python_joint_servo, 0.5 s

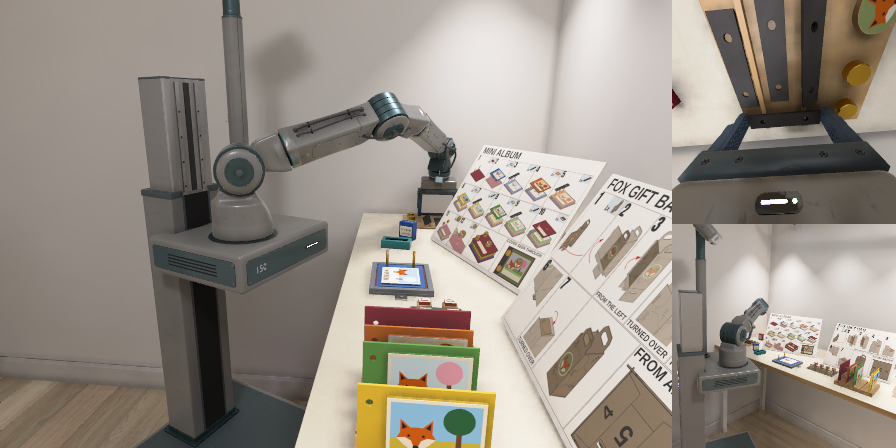R joints -43 69 49 61 -43 58 -28, 329 645 24, -8 19 -98, -92 -39 0, 100. Torso joints 480. Base. Camera 791 -773 370, -50 83 -26, 86 52 0
arm.servo_j([-0.746, 1.201, 0.864, 1.065, -0.758, 1.021, -0.484])
arm.gripper.move(0.100)
torso.move(0.480)
base.move(0.000, 0.000, 0.000)

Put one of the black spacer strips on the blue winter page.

arm.servo_j([-0.689, 1.099, 0.899, 1.170, -0.739, 1.035, -0.458])
arm.gripper.move(0.090)
